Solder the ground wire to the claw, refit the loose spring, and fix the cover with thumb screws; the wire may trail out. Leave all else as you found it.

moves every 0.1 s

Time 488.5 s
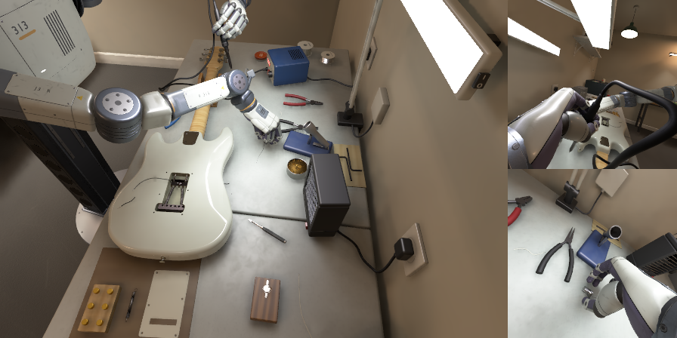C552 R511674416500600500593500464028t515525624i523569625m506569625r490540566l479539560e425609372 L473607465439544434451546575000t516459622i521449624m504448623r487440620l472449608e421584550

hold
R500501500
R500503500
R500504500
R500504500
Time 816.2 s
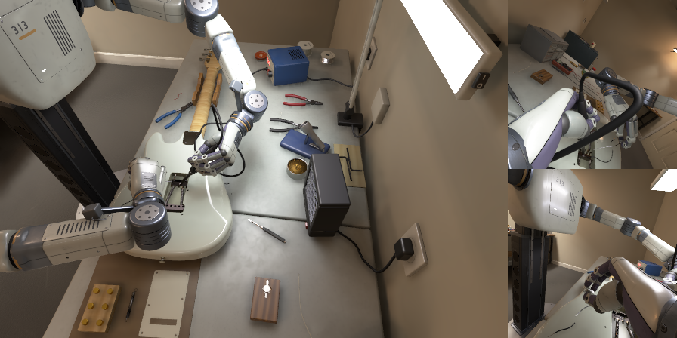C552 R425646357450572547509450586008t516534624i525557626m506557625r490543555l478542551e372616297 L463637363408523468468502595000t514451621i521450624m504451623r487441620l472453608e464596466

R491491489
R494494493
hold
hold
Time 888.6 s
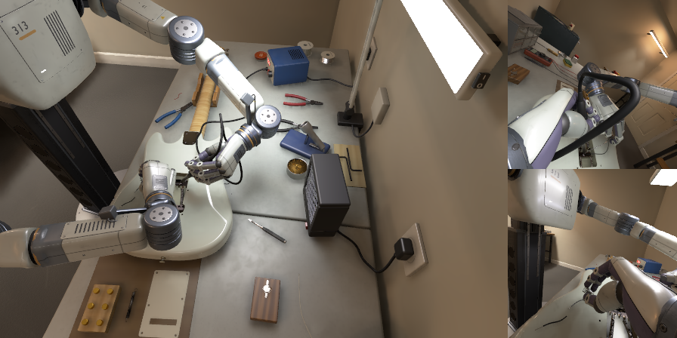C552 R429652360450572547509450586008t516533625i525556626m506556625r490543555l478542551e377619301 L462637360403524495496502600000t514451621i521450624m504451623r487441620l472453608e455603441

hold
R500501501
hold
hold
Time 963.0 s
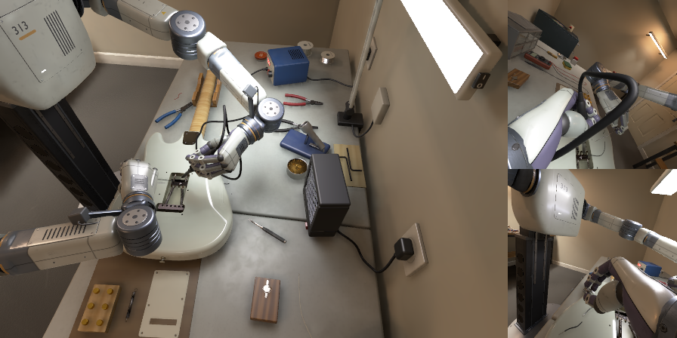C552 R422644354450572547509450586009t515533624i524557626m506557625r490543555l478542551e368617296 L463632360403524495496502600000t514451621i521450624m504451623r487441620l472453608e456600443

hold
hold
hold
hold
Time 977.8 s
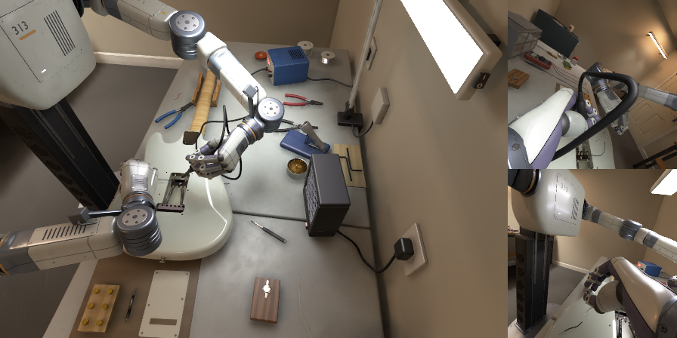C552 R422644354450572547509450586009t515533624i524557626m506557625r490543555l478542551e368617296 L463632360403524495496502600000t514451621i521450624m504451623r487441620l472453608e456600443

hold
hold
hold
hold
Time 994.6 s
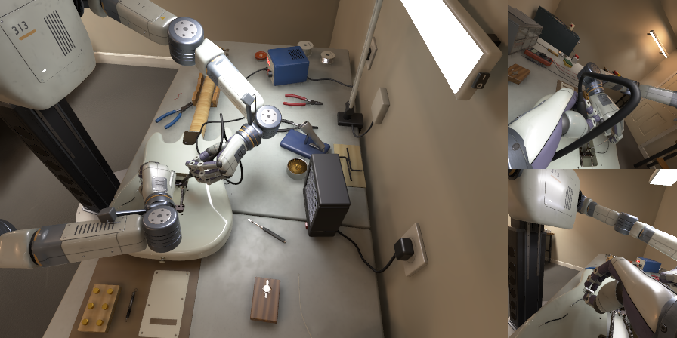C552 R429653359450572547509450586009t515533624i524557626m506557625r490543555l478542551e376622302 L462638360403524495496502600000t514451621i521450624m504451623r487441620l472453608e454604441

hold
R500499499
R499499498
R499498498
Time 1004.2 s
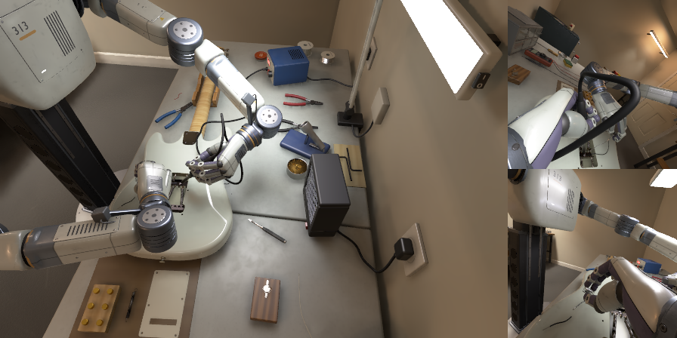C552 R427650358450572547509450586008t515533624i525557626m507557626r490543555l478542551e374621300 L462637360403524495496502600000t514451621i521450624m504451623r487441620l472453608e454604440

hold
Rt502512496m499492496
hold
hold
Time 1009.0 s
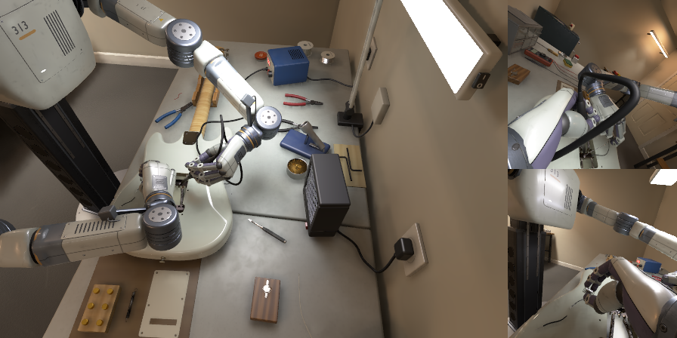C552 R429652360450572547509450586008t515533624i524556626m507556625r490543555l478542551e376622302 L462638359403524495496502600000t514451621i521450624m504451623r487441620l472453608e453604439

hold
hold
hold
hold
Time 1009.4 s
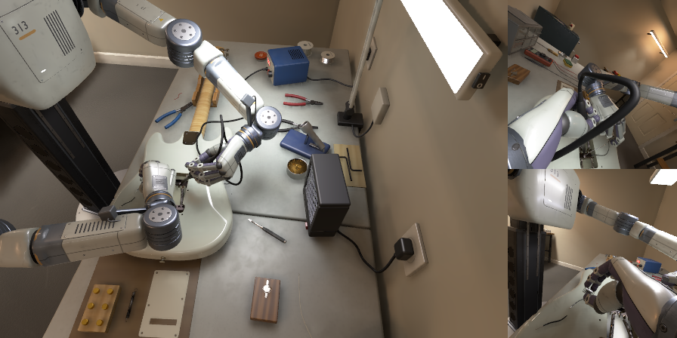C552 R429653360450572547509450586008t515533624i524556626m507556625r490543555l478542551e376622302 L462638359403524495496502600000t514451621i521450624m504451623r487441620l472453608e453604439

hold
hold
hold
hold
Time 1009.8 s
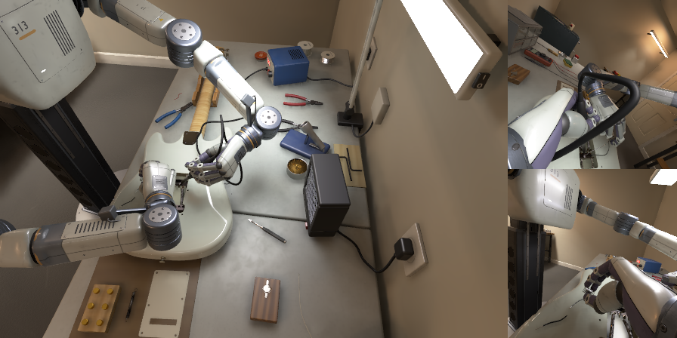C552 R429653360450572547509450586008t515533624i524556626m507556625r490543555l478542551e376622302 L462638359403524495496502600000t514451621i521450624m504451623r487441620l472453608e453604439

hold
R500501499
hold
hold
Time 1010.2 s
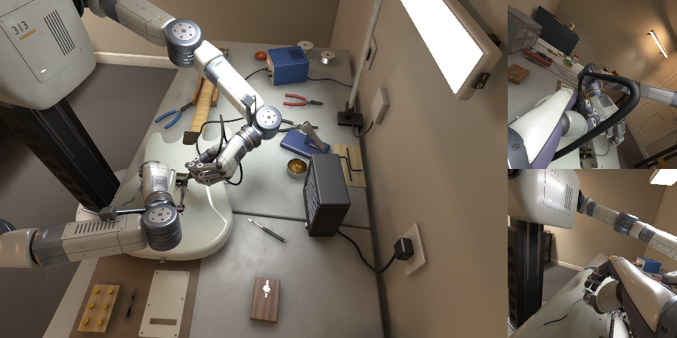C552 R429653360450572547509450586008t515533624i524556626m507557625r490543555l478542551e376622302 L462638359403524495496502600000t514451621i521450624m504451623r487441620l472453608e453604439

hold
hold
hold
hold
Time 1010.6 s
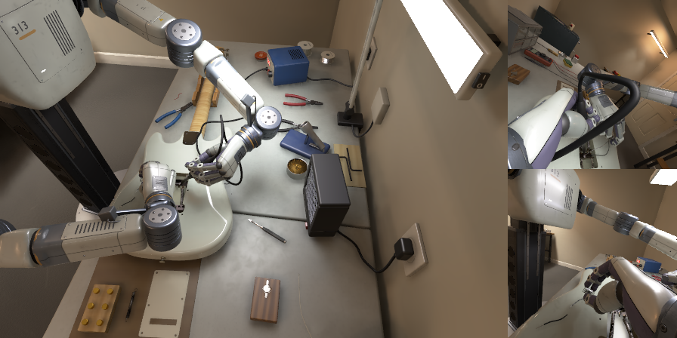C552 R429653360450572547509450586008t515533624i524556626m507557625r490543555l478542551e376622302 L462638359403524495496502600000t514451621i521450624m504451623r487441620l472453608e453604439

hold
hold
hold
hold
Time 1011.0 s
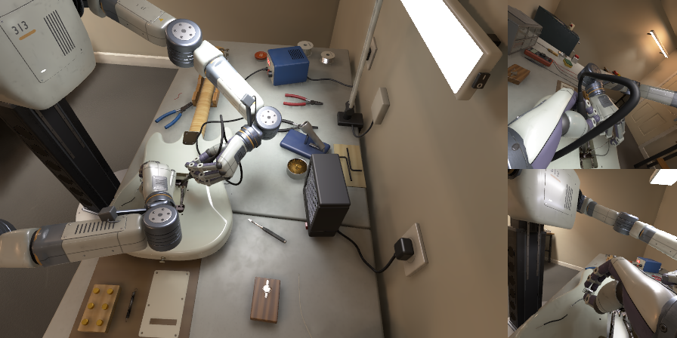C552 R429653360450572547509450586008t515533624i524556626m507557625r490543555l478542551e376622302 L462638359403524495496502600000t514451621i521450624m504451623r487441620l472453608e453604439

hold
hold
hold
hold
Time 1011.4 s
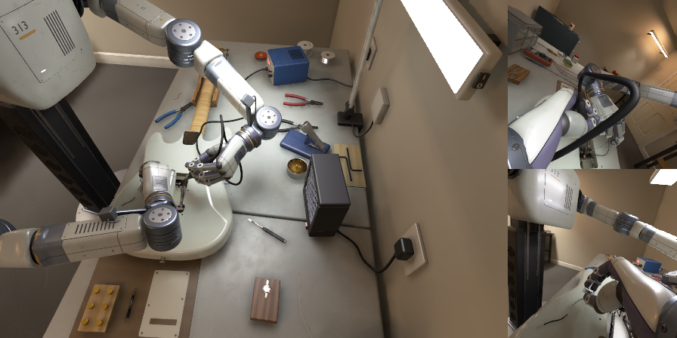C552 R429653360450572547509450586008t515533624i524556626m507557625r490543555l478542551e376622302 L462638359403524495496502600000t514451621i521450624m504451623r487441620l472453608e453604439

hold
hold
hold
hold
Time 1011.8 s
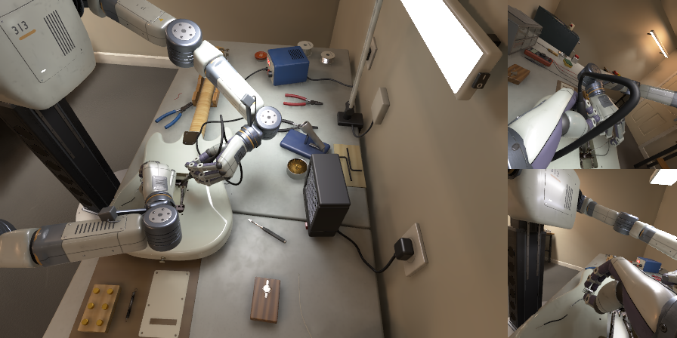C552 R429653360450572547509450586008t515533624i524556626m507557625r490543555l478542551e376622302 L462638359403524495496502600000t514451621i521450624m504451623r487441620l472453608e453604439

hold
hold
hold
hold
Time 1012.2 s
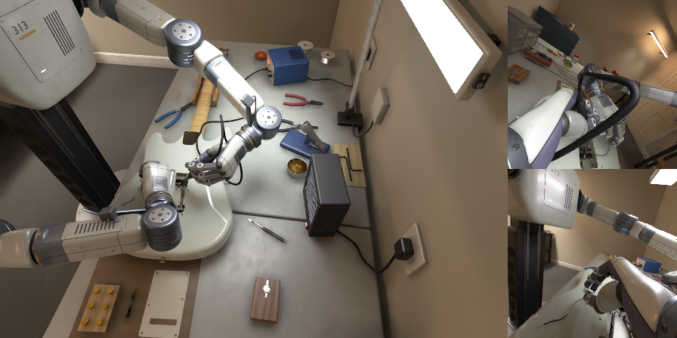C552 R429653360450572547509450586008t515533624i524556626m507557625r490543555l478542551e376622302 L462638359403524495496502600000t514451621i521450624m504451623r487441620l472453608e453604439

hold
hold
hold
hold
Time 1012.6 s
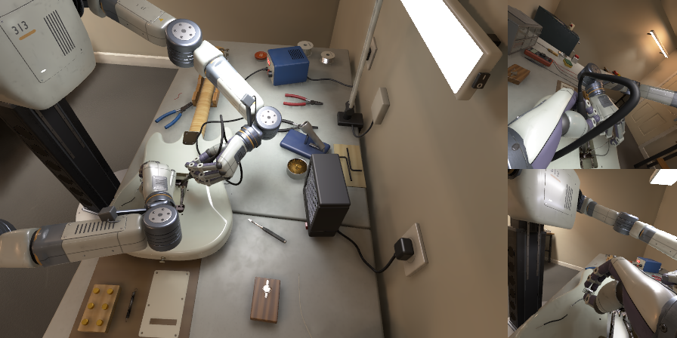C552 R429653360450572547509450586008t515533624i524556626m507557625r490543555l478542551e376622302 L462638359403524495496502600000t514451621i521450624m504451623r487441620l472453608e453604439

hold
hold
hold
hold
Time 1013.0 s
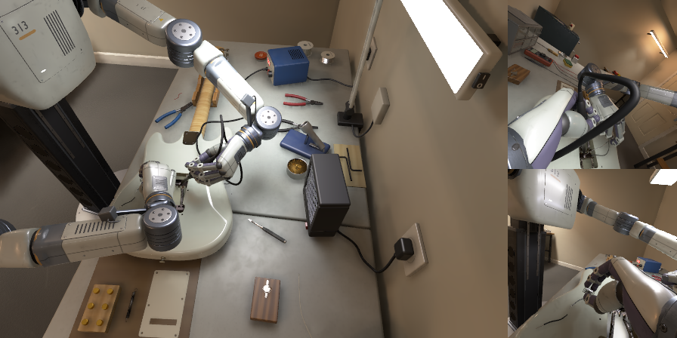C552 R429653360450572547509450586008t515533624i524556626m507557625r490543555l478542551e376622302 L462638359403524495496502600000t514451621i521450624m504451623r487441620l472453608e453604439

hold
hold
hold
hold
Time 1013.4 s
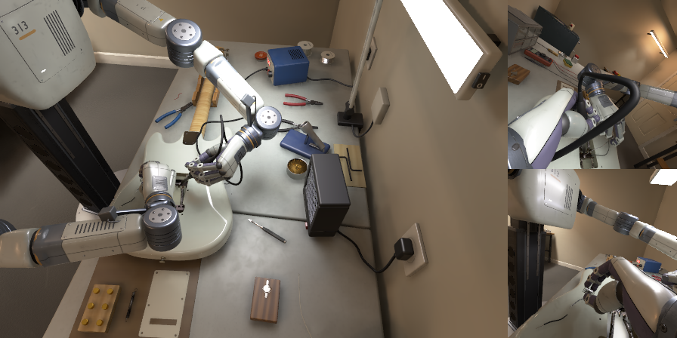C552 R429653360450572547509450586008t515533624i524556626m507557625r490543555l478542551e376622302 L462638359403524495496502600000t514451621i521450624m504451623r487441620l472453608e453604439

hold
Ll500500499
hold
hold
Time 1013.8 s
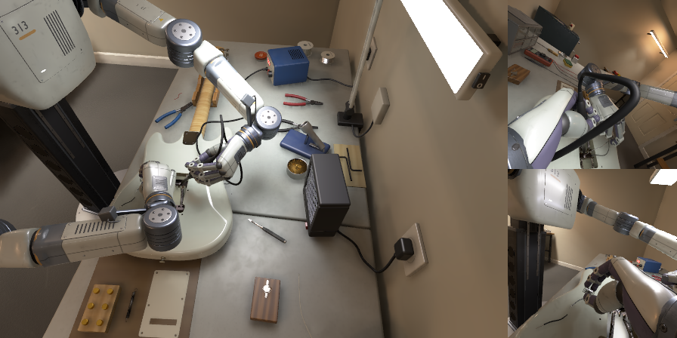C552 R429653360450572547509450586008t515533624i524556626m507557625r490543555l478542551e376622302 L462638359403524495496502600000t514451621i521450624m504451623r487441620l472453607e453604439

Ll501501500
Li498527482r501508496l501499501
Ll503499501
Ll503498501
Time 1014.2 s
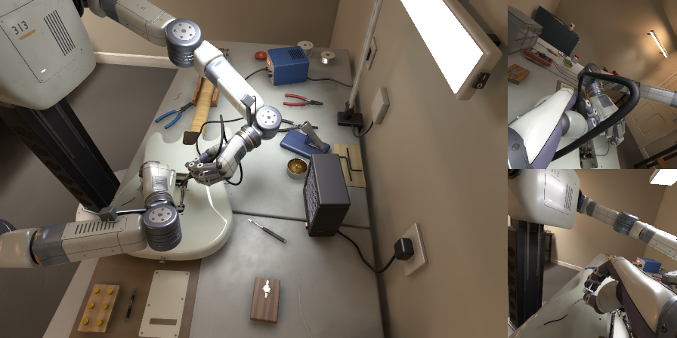C552 R429653360450572547509450586008t515533624i524556626m507557625r490543555l478542551e376622302 L462638359403524495496502600000t514451621i521451623m504451623r487441619l472452608e453604439

Li498526483l502500500
hold
hold
hold
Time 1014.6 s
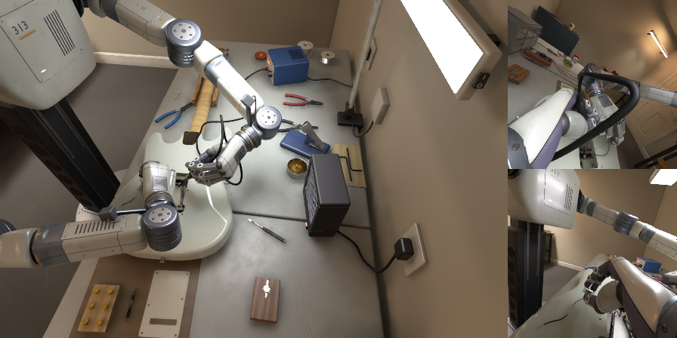C552 R429653360450572547509450586008t515533624i524556626m507557625r490543555l478542551e376622302 L462638359403524495496502600000t514451621i521451623m504451623r487441619l472452608e453604439

hold
hold
Li498525484
hold
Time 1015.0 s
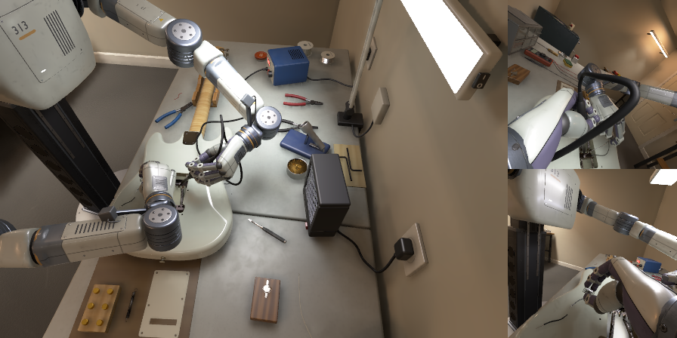C552 R429653360450572547509450586008t515533624i524556626m507557625r490543555l478542551e376622302 L462638359403524495496502600000t514451621i521451623m504451623r487441619l472452608e453604439

hold
hold
Lr501507497l502501500
hold
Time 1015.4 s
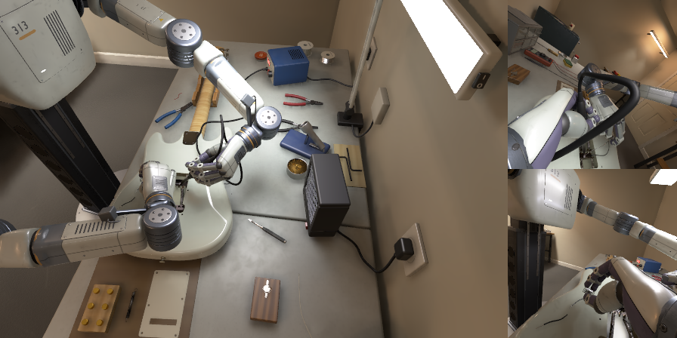C552 R429653360450572547509450586008t515533624i524556626m507557625r490543555l478542551e376622302 L462638359403524495496502600000t514451621i521451623m504451623r487441620l472453608e453604439

hold
Ll501500500
hold
hold
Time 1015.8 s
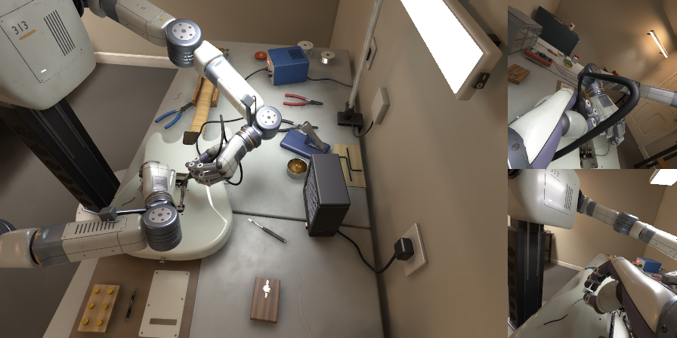C552 R429653360450572547509450586008t515533624i524556626m507557625r490543555l478542551e376622302 L462638359403524495496502600000t514451621i521451623m504451623r487441620l472453608e453604439

R499498500
R497495500 Li498525485
R494489499
R492485499499501500500
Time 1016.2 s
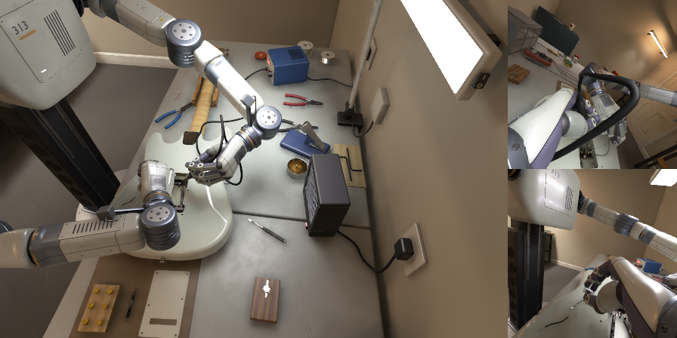C552 R428651360450572547509450586008t515533624i524556626m507556625r490543555l478542551e375621301 L462638359403524495496502600000t514451621i521450624m504451623r487441620l472453608e453604439

R491484498494504499500 L500498500i498525484
R492487498488507499500 L500496500
R493490497482511498500 L502493500l501500499
R494492498479513497500 L503492500
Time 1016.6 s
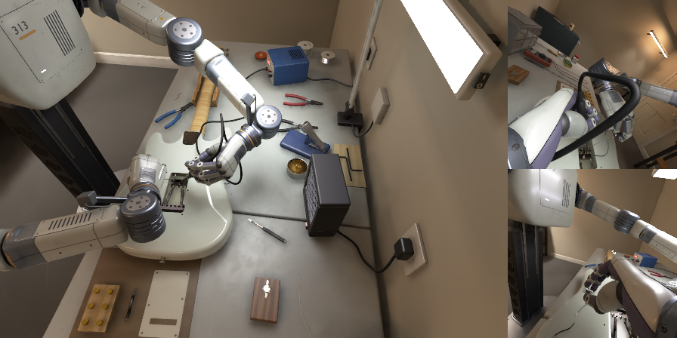C552 R426646359454579541516462591008t515533624i524556626m507556625r490543555l478542551e369616296 L462637359403524495496502600000t514451621i521451624m504451623r487441620l472453608e454603440

R495493497476515496500 L506490500l502501499
R495494498476515496500e482473484 L508489499
R495494498476516497500 L509488498l502502500
R495495498476515497500 L508489498i498524485
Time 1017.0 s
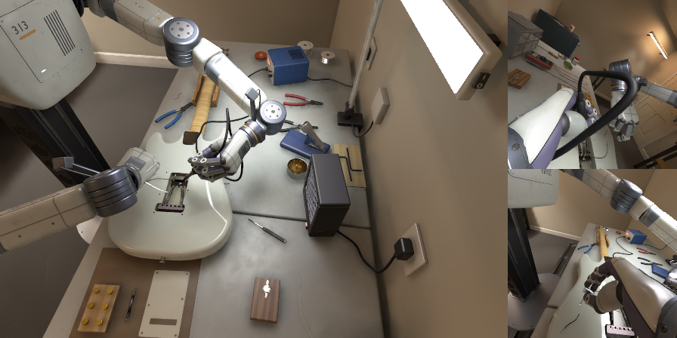C552 R424644357464591522533490594008t515533624i524556626m507556625r490543555l478542551e362607290 L465633359403524495495502600000t514451621i521451624m504451623r487441620l472453608e452602435

R496497499476515497500 L504492499l501501500
R498500501476515496500 Ll501500500
R502506505476515497500
R506512507475515497500 Lr501506498
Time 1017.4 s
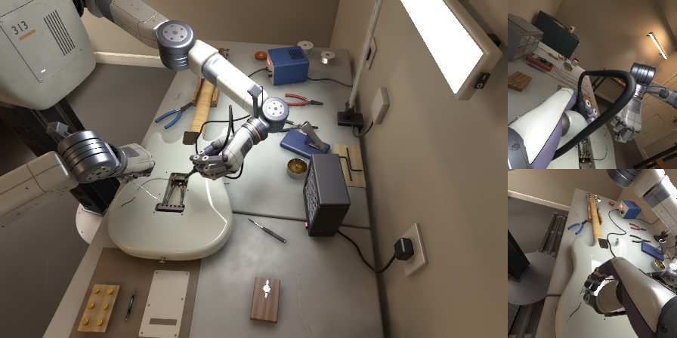C552 R423645356470595499551516585008t515533624i524556626m507556625r490543555l478542551e361602288 L466631359403524495495502600000t514451621i521451624m504451623r487441619l472454608e450602431

R508516509475515497500
R509516509476515496500 L501500500
R508513508479513497500 Lr501507497
R506511506483511497500
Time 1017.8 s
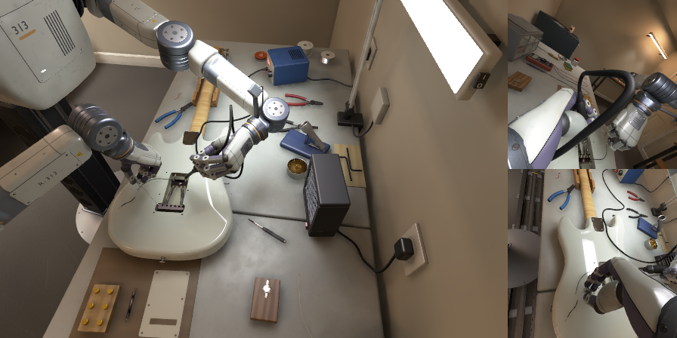C552 R427650359471593476566538565008t515533624i524556626m507556625r490543555l478542551e372604292 L466631359403524495496502600000t514451621i521451624m504451623r487441620l472454608e450602431

R504506504489507498500
Ll502500499
hold
hold
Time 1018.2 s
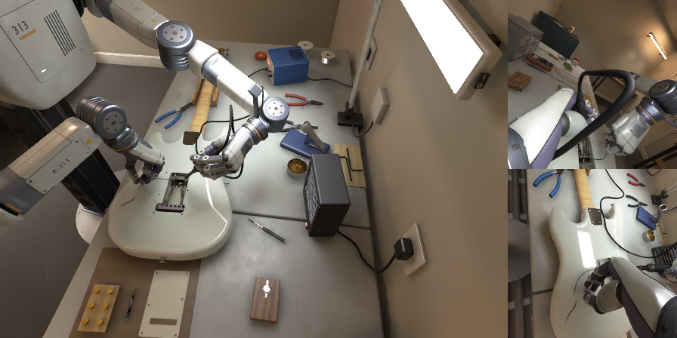C552 R428652359471590469570542557008t515533624i524556626m507557625r490543555l478542551e377605294 L466631359403524495495502600000t514451621i521451624m504451623r487441620l472453608e450602431

Ri499495499r499499502 Ll502502499
Rm499495498 L500500500t513468479
hold
Rr499499502 Ll502501500
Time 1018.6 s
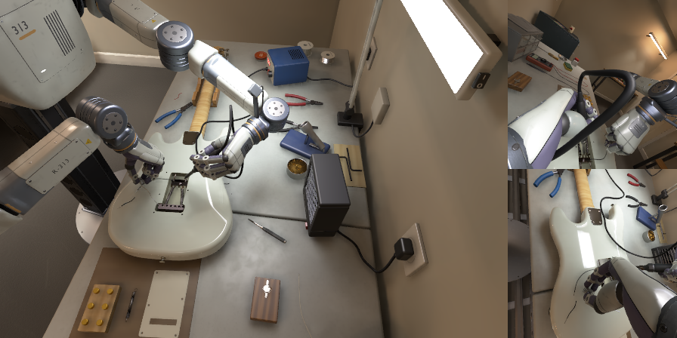C552 R428652359471590469570542557008t515533624i525557626m506557625r489542557l478542551e377605294 L466631359403524495495502600000t514451621i521451624m504451623r487441620l472454607e450602431

Rt501512497
Rr499500502 Ll502500500
Rr499500503
hold
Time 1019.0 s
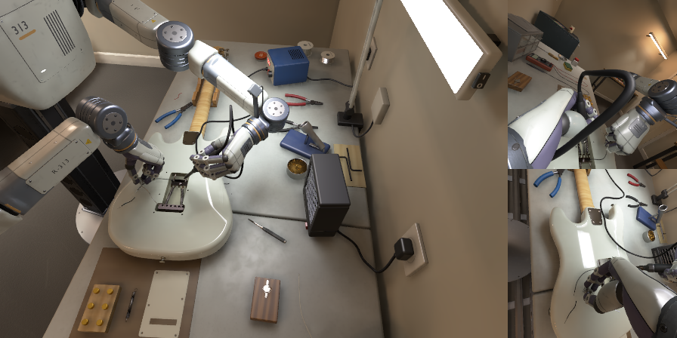C552 R428652359471590469570542557008t515533624i525557626m506557626r488541559l478542551e377605294 L466631359403524495496502600000t514451621i521451624m504451623r487441620l472454608e450602431

Rm500494497r499500503
Ll502501499
Rr500500503
hold
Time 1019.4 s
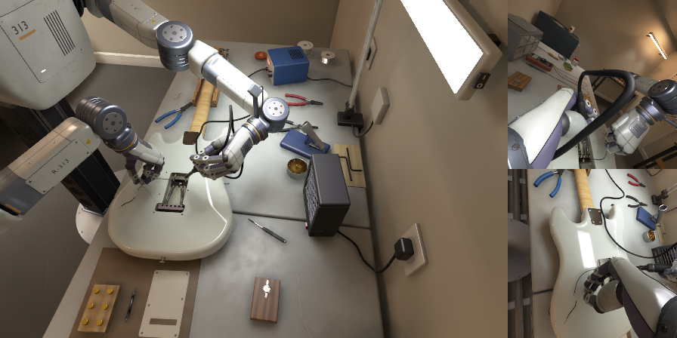C552 R428652359471590469570542557008t515533624i525557626m507557625r488541562l478542551e377605294 L466631359403524495496502600000t514451621i521451624m504451623r487441620l472454607e450602431

Rr500500503
hold
hold
hold
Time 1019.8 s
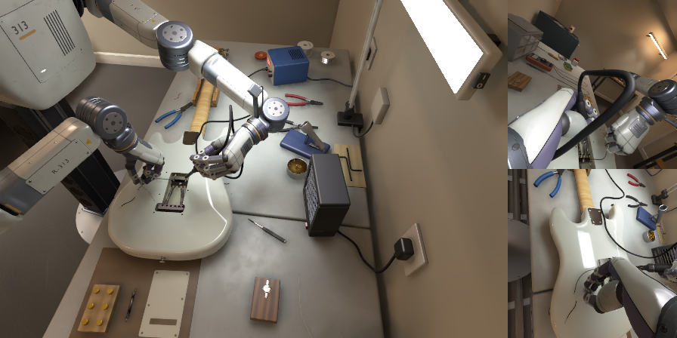C552 R428652359471590469570542557008t515533624i525557626m507557625r488541564l478542551e377605294 L466631359403524495496502600000t514451621i521451624m504451623r487441620l472454607e450602431

hold
hold
hold
hold
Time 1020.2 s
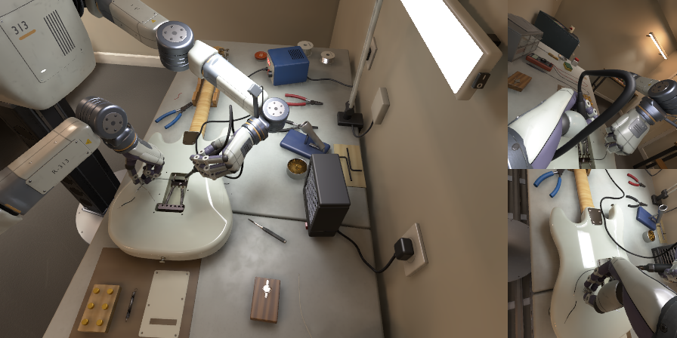C552 R428652359471590469570542557008t515533624i525557626m507557625r488541565l478542551e377605294 L466631359403524495496502600000t514451621i521451624m504451623r487441620l472454607e450602431

hold
hold
hold
Rr501500502
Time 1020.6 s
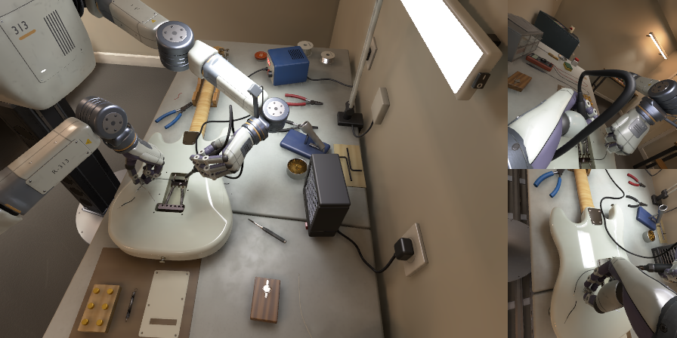C552 R428652359471590469570542557008t515533624i525557626m507557625r488541565l478542551e377605294 L466631359403524495496502600000t514451621i521451624m504451623r487441620l472454607e450602431

Rr501500503
Rr500500503
Rr499500503
Rr499500503
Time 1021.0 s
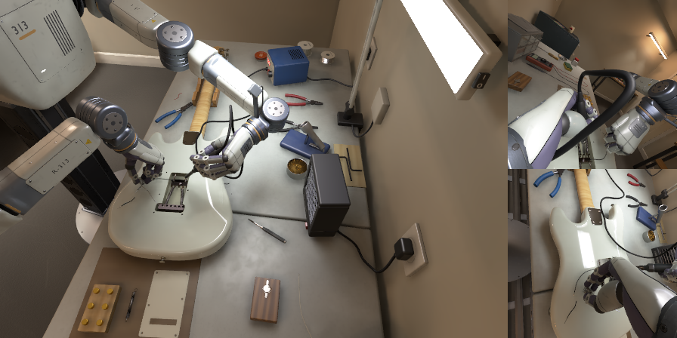C552 R428652359471590469570542557008t515533624i525557626m507557625r488541568l478542551e377605294 L466631359403524495496502600000t514451621i521451624m504451623r487441620l472454607e450602431

hold
Rr500501503
Rr500501503
Rr500501503
